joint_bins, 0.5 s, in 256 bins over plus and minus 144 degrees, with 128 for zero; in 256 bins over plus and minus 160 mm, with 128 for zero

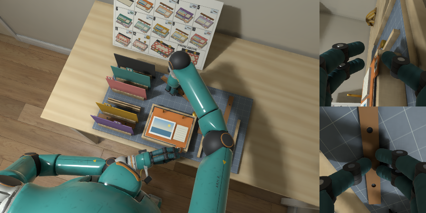R joints 76 19 -53 54 -119 91 68, 568 -58 832, 1 -1 -100, -91 41 -1, 4, tips 0 -10 144, 12 11 146, -12 11 146. L joints 20 26 -66 116 -40 -17 70, 294 -136 869, 49 -87 -5, -18 -4 -98, 20, tips 0 20 146, 12 -18 147, -12 -18 146. Torso joints 480. Base. Camera 165 -121 1839, 29 10 -95, 31 -95 0

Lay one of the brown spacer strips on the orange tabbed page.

128 128 128 128 128 128 128 2 128 128 128 128 128 128 128 128 128 141 132 125 141 147 108 131 40 128 128 128 128 128 128 128 128 128 128 128 128 128
